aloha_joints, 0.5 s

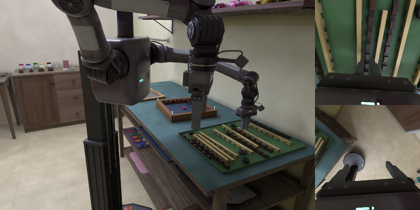R joints -12 137 20 106 -76 44 125, 433 -359 390, 0 0 -100, 0 -100 0, 110. L joints 85 32 -111 45 -69 13 58, 610 350 62, 0 0 -100, -76 -66 0, 18. Torso joints 827. Base. Camera 495 -901 608, -29 90 -34, 95 31 0
[1.479, 0.559, -1.944, 0.792, -1.202, 0.229, 1.006, 0.17, -0.207, 2.393, 0.342, 1.844, -1.334, 0.773, 2.178, 1.00, 0.827, 0.000, 0.000, 0.000]

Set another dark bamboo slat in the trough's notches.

[1.409, 0.515, -1.952, 0.703, -1.150, 0.244, 0.986, 0.17, -0.206, 2.393, 0.341, 1.845, -1.334, 0.773, 2.178, 1.00, 0.827, 0.000, 0.000, -0.001]
